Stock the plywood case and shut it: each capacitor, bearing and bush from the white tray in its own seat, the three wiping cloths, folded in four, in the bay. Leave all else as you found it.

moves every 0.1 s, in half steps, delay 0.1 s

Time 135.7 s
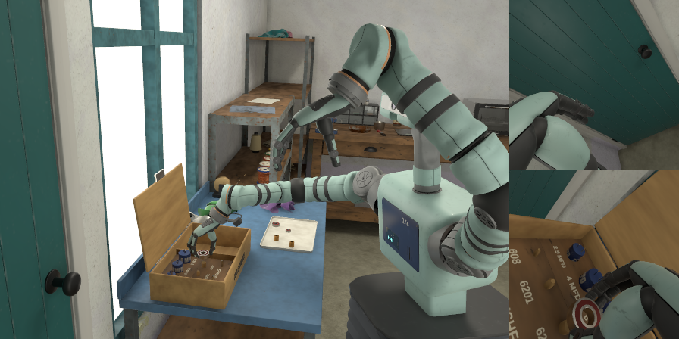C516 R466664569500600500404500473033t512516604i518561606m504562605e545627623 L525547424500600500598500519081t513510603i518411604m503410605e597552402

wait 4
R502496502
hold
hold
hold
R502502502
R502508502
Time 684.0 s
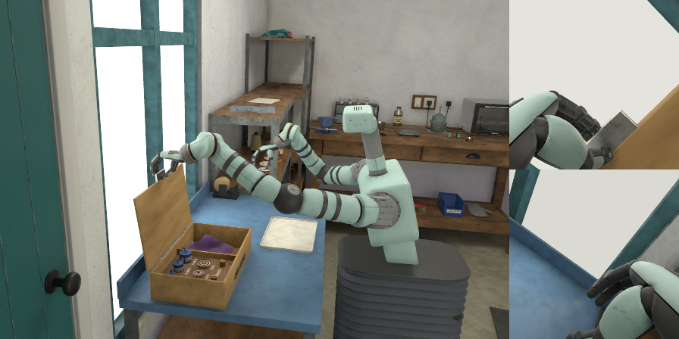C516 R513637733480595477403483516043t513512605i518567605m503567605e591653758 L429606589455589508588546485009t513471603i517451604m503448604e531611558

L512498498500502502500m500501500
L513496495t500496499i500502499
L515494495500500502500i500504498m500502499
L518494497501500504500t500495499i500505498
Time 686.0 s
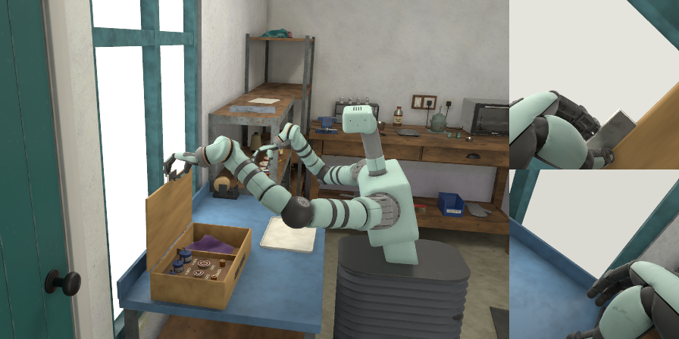C516 R513637733480595477403483516043t513512605i518567605m503567605e591653758 L440606587448585510584553485012t513473604i518448605m503448605e537616542

L514496497503500504500
L522496496505498505500
L527498495503498505500
L529500494503500505500
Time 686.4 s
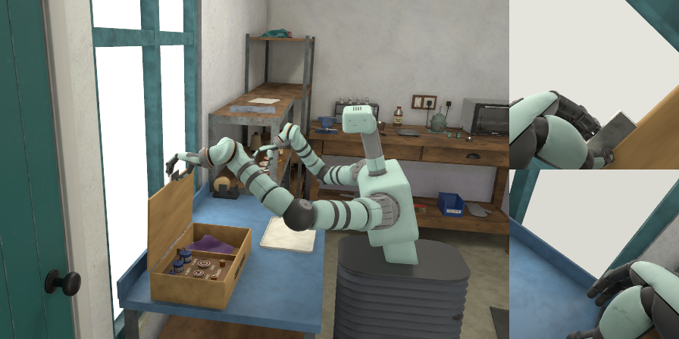C516 R513637733480595477403483516043t513512605i518567605m503567605e591653758 L443606586445583512582556487012t513473604i518448605m503448605e539617538

L531500494503502505500
L533502493503502505500
L535504493504500507500
L537504493504500507500
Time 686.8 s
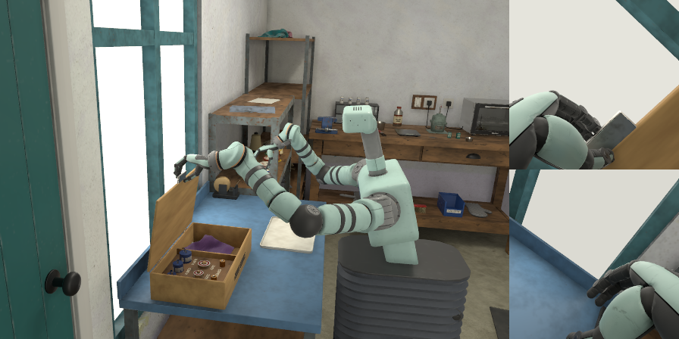C516 R513637733480595477403483516043t513512605i518567605m503567605e591653758 L450607585441580514579560488012t513473604i518448605m503448605e544619531

L539504492504502507500
L539508492504502507500
L541510490504502507500
L541512490504502509500
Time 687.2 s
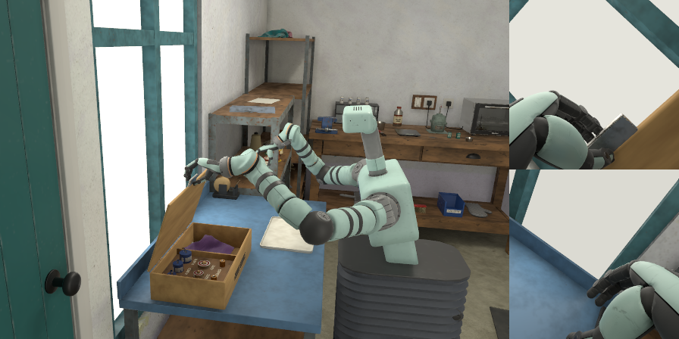C516 R513637733480595477403483516043t513512605i518567605m503567605e591653758 L458609584436575516575565489013t513473604i518448605m503448605e550620523

L543512491504502509500
L543516491504502507500
L543518491504502507500
L543520491504502509500
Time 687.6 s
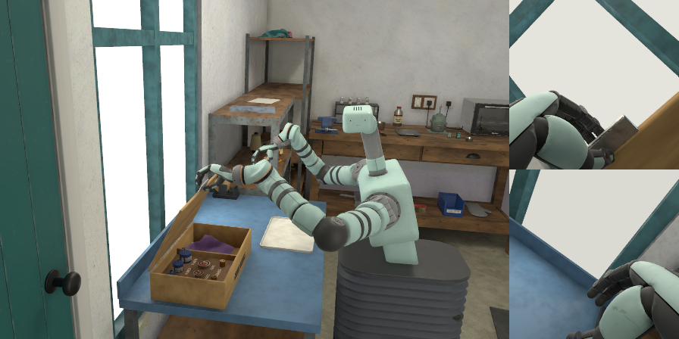C516 R513637733480595477403483516043t513512605i518567605m503567605e591653758 L467612582431570519570571490013t513473604i518448605m503448605e559621516

L543522491504502509500
L543524491502502510500
L541526492502502510500e542486477
L541528492504502509500t500499500e541482482
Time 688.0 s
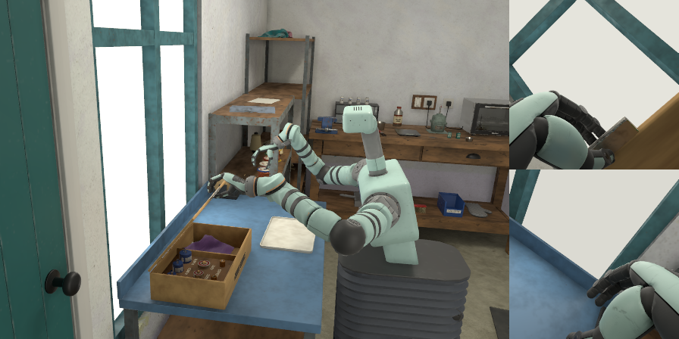C516 R513637733480595477403483516043t513512605i518567605m503567605e591653758 L476618580426564522564576491013t513474604i518448605m503448605e569618510

L539530492504502507500e538484484
L537532491502504508500e533486489
L535534491502504508500t500498500e529484492
L535536493502502508500
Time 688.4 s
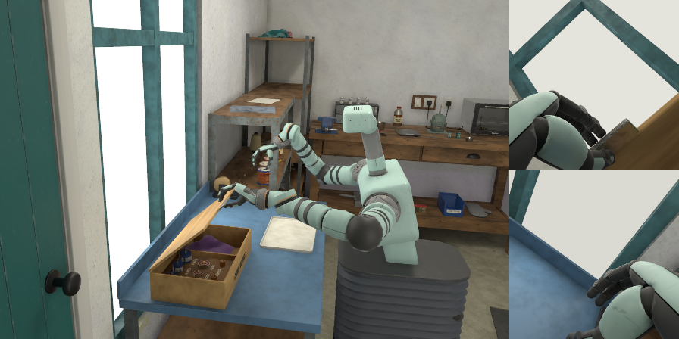C516 R513637733480595477403483516043t513512605i518567605m503567605e591653758 L484626579423559525559581491014t512474605i518448605m503448605e578613508

L533536493502502508500
L529534492502504510500
L527536493502504508500t501497500
L527534495502504508500
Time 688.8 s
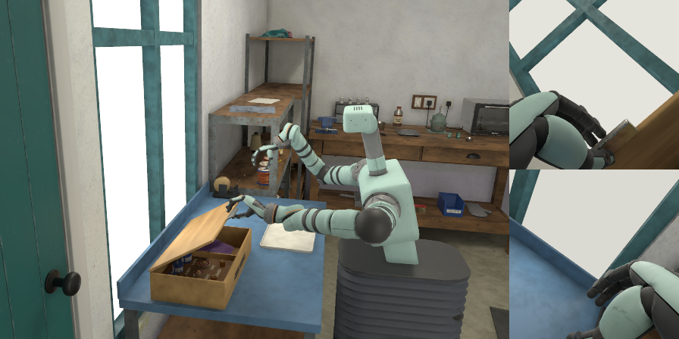C516 R513637733480595477403483516043t513512605i518567605m503567605e591653758 L490634578420553527553584490014t512474605i518448605m503448605e581609508

L526534495502502508500
L524534495502502508500t501497499
L519534494501504506500
L517532495499504506500
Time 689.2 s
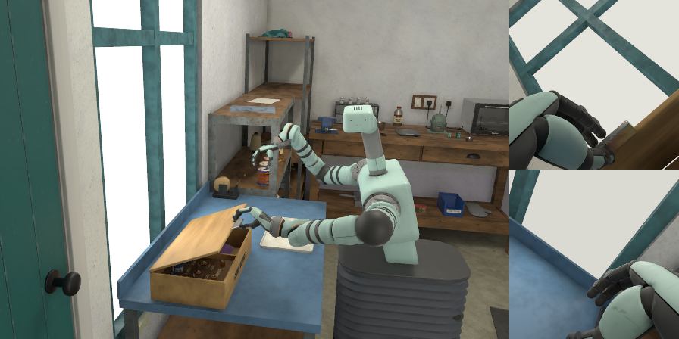C516 R513637733480595477403483516043t513512605i518567605m503567605e591653758 L494642577418548530548587490013t513473605i518448605m503448605e582612507

L518530497499502506500
L516530497499502506500
L512528498
L510524498501502504500
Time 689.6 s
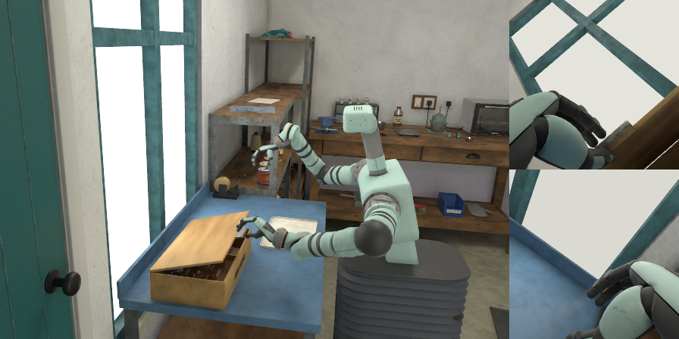C516 R513637733480595477403483516043t513512605i518567605m503567605e591653758 L497650577416545531544589489013t513473605i518448605m503448605e582619505

L510522498501502504500
L510520498498502502500t500498499
L508516498
L506510499
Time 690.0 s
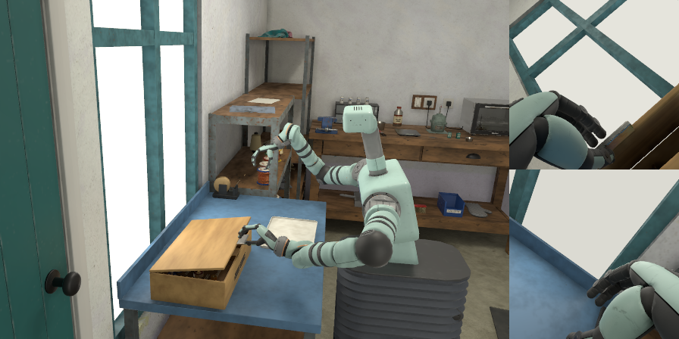C516 R513637733480595477403483516043t513512605i518567605m503567605e591653758 L498655577416544532542590488013t513473604i518448605m503448605e582624504

L504504499
hold
hold
hold
L504498497498500502500
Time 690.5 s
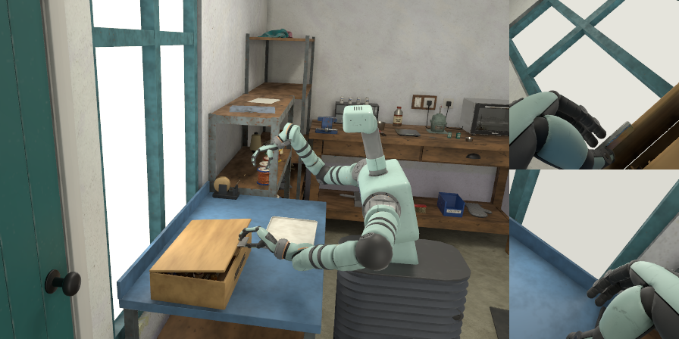C516 R513637733480595477403483516043t513512605i518567605m503567605e591653758 L498656577416544532542590488013t513473604i518448605m503448605e582626504

L504502497498502502500t500497499
L504504497
L504504499
L506506499498500500500
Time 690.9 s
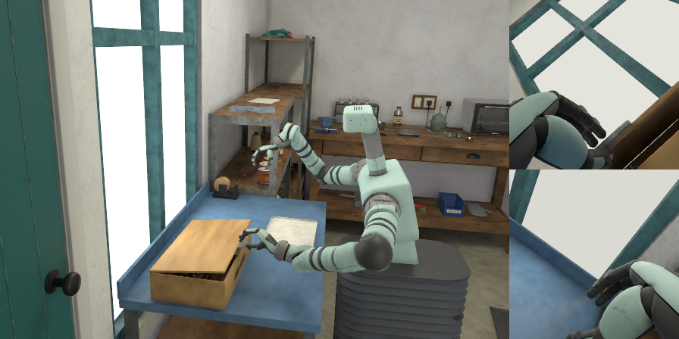C516 R513637733480595477403483516043t513512605i518567605m503567605e591653758 L498657576416543532541590487012t513473604i518448605m503448605e582627504

L506506499t500498500
L504506499e494506499
L504506499e496506501
L504506499
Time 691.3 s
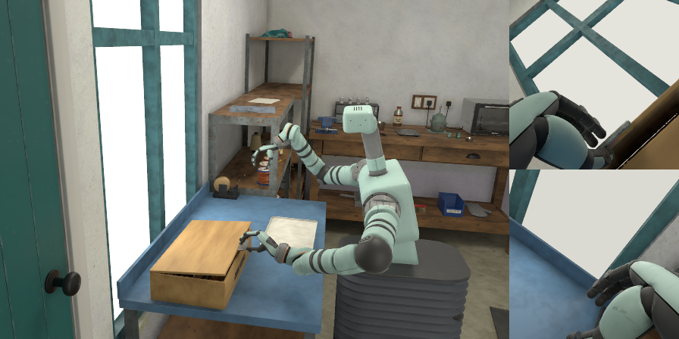C516 R513637733480595477403483516043t513512605i518567605m503567605e591653758 L499659576416543532541590486012t513473604i518448605m503448605e582628504

L504506499498502500500
L504506499
L504506499
L504506499
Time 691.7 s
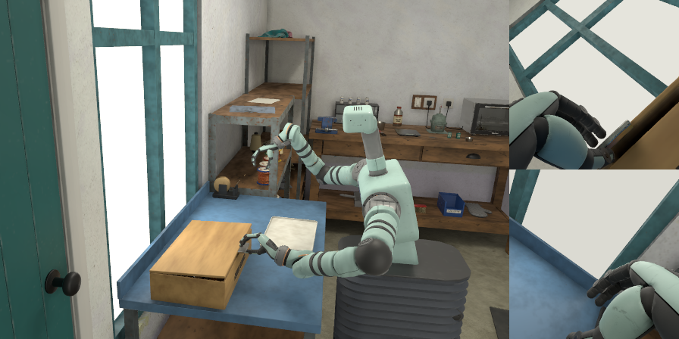C516 R513637733480595477403483516043t513512605i518567605m503567605e591653758 L499662576416543532541590485012t513473604i518448605m503448605e582630504

L504506499
L504504499
L504504499
L504504499498502500500t499499499
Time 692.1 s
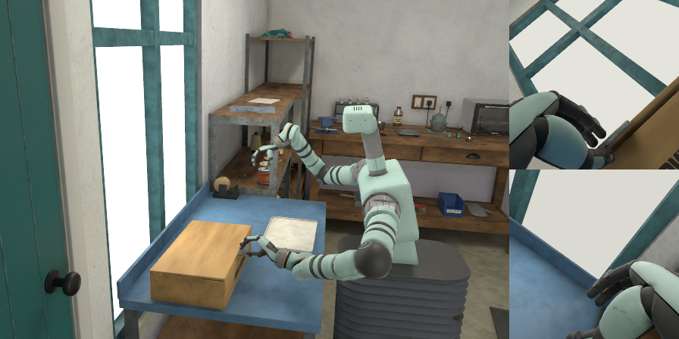C516 R513637733480595477403483516043t513512605i518567605m503567605e591653758 L499664576416543532541590485012t513473604i518448605m503448605e582632504

L504504499
L502504500
L502504500t500499500
L502504500t500501501
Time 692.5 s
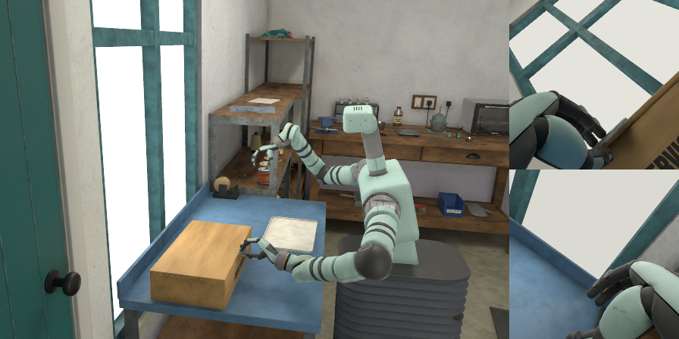C516 R513637733480595477403483516043t513512605i518567605m503567605e591653758 L499665576416544532540590484011t512472604i518448605m503448605e582633504

L502502500
L502502500
L502502500498500500500i500501500m500501500
L502502500t501500500
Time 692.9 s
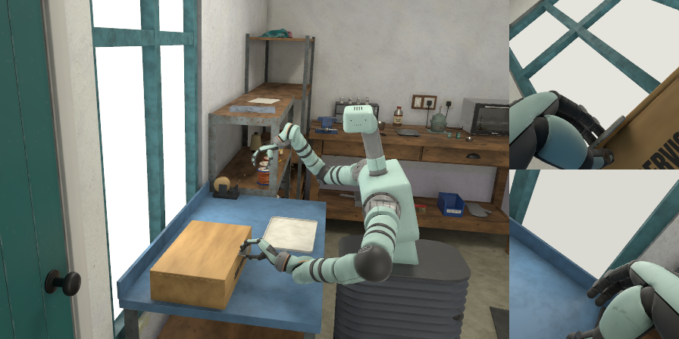C516 R513637733480595477403483516043t513512605i518567605m503567605e591653758 L500666576416543532540590483014t512473605i518447605m503447605e582634504

Li500502500m500502500
Li500503500
Li500504500m500503500
Rt500498500i500502500m500502500 Lt500503500i500502500m501501500
Rt500497500 L500498498i500501499
Rt500498500 Lt500502500i500502499
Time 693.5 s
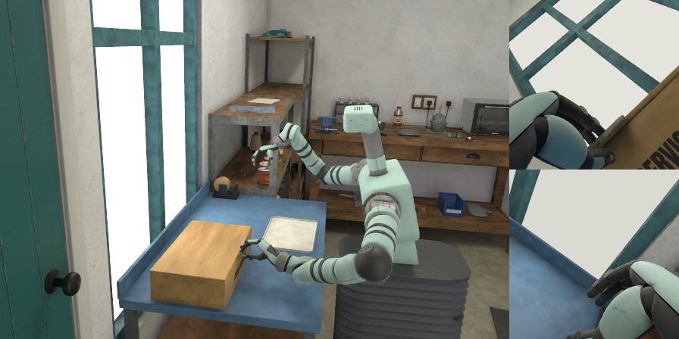C516 R513637733480595477403483516046t513510605i518569605m503569605e591653758 L500666576416543532540590483016t513475605i518446606m504446606e583634504

Rt500496500i500503500m500503500 L500496500t500504500i500498499m500497499
Rt500498500i500502500m500502500 L502494500t500501500i500500499m500499499
Rt500495500i500505500m500505500 L508494498t500505500i500494499m500494499
Rt500498500i500502500m500502500 L516494497t500501500i500497500m500498500
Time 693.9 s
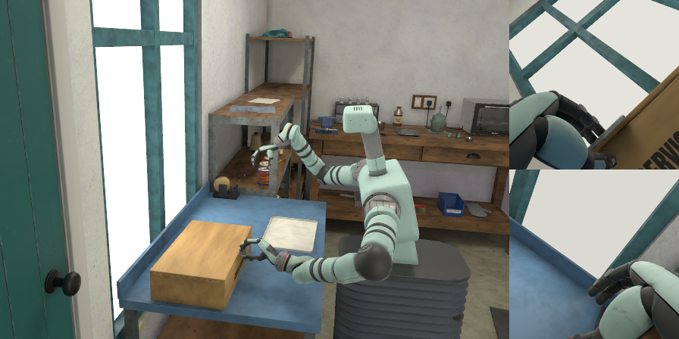C516 R512637733480595477403483516051t513507605i518571606m503571605e591653758 L500666576416544532540590483020t513477605i518445605m504444605e583633504

Rt500495500i500505500m500505500 L524488497t500507500i500492501m500493501
Rt500498500i500502500m500502500 L526482499502500502500t500502500i500498501m499498501
Rt500495500i500505500m500505500 L516472501503500504500t500507500i500493500m499493500
Rt500497500i500502500m500502500 L505462505503500505500t500501500i500499500m500499500
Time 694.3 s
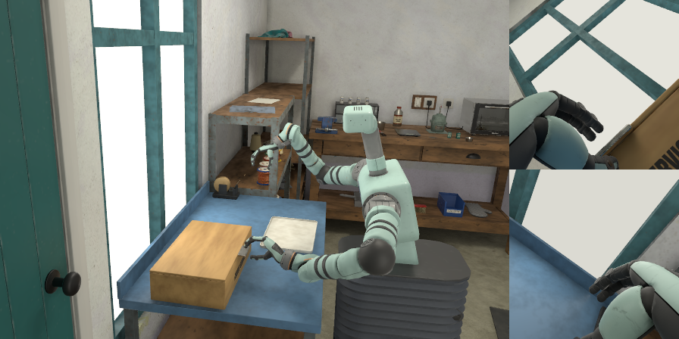C516 R513637733480595477403483516059t512503605i518576606m503575605e591653758 L504662576416542533539591484031t512482605i518439606m503439606e584627503

Rt500494500i500505500m500505500 L499458506503500505500t500506500i500495500m500495500
Rt500497500i500502500m500503500 L495456507503500504500t500501500i500499500m500499500
Rt500495500i500505500m500506500 L491456506t500507500i500494500m500494500
Rt500498500m500503500 L487456507500498500500t500501500i500499500m500499500
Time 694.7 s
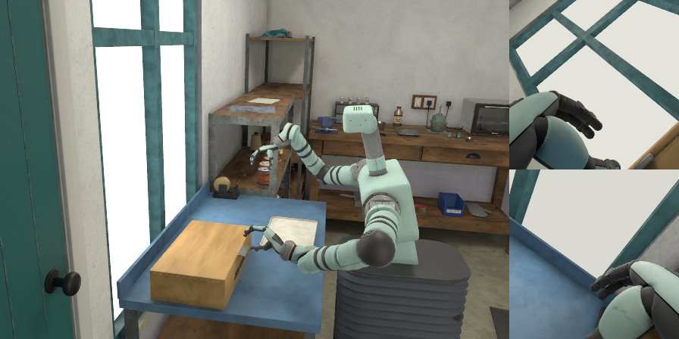C516 R513637733480595477403483516069t512498605i518580606m503580605e591653758 L503654577415540533537592486039t512486605i518435606m503435606e583622504

Rt500495500i500505500m500505500 L483456505499496496500t500506500i500494500m500494500
Rt500497500 L480458504498494492500t500501500i500499500m500499500
Rt500495499i500504499m500505500 L478458504496494493500t500507500i500494500m500494500
Rt500498500m501503500 L478458504496496493500t501502500i500499500m500499500
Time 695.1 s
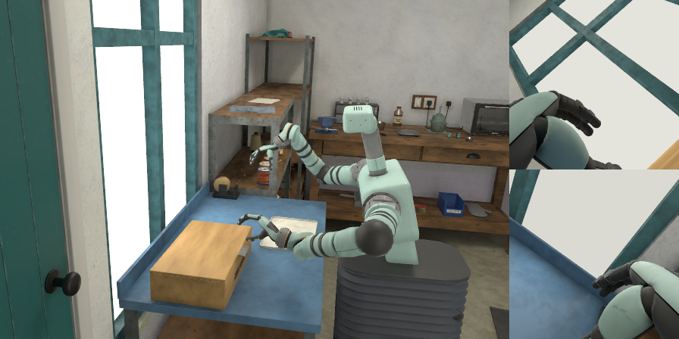C516 R513637733480595477403483516080t512493604i518586605m503585605e591653758 L498645579415544530542590486047t512490605i518431606m503431606e582616506

Rt501496499i500504499m501504500 L478458502498496490500t501507500i500494500m500494500
L478458502498494490500t500502500i500498500m500498500
Rm500502500 L480460502496494493500t500507500i500493500m500493500
Rt500499500 L480460504496496493500t500503500i500497500m500497500
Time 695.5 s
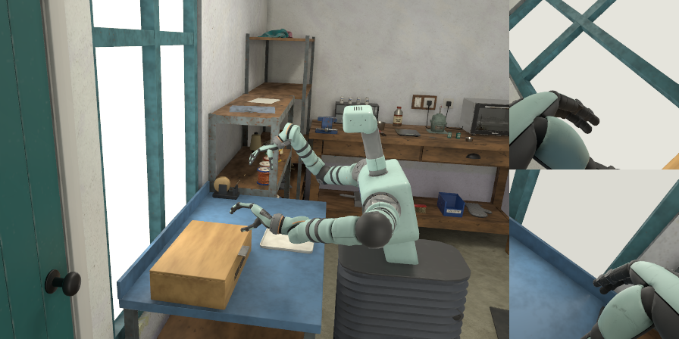C516 R513637733480595477403483516080t513490603i518589604m504589605e591653758 L492637579418551526549586486057t513495605i518426606m503426606e581612507

L482462503496496493500t500508500i500493500m500492500
L484466503499496494500t500503500i500497500m500497500
L488474502499498496500t500508500i500492500m500492500
L494480499499498496500t500510498i500490498m500490499
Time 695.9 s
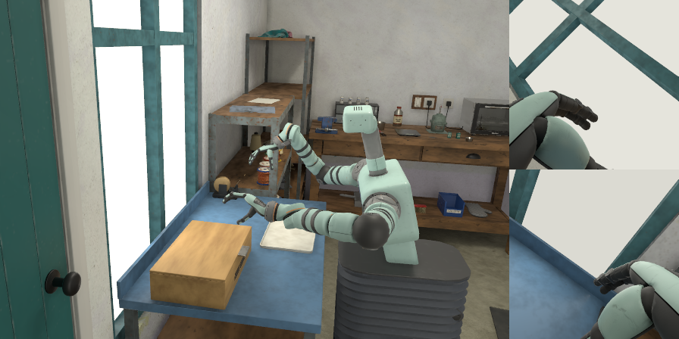C516 R513637733480595477403483516080t513489603i518589604m504589605e591653758 L488630580420555523553583485070t513502605i518419606m503419606e579613507

L500488498
L502494500t500505499
Lm500498500
Li500497499
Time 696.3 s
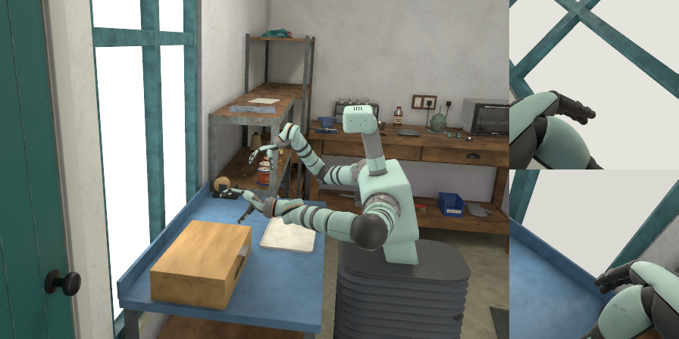C516 R513637733480595477403483516080t513489603i518589604m504589605e591653758 L488629580420556522555583486081t512511603i518414605m503411605e579614507

hold
hold
L504498497
R502498502
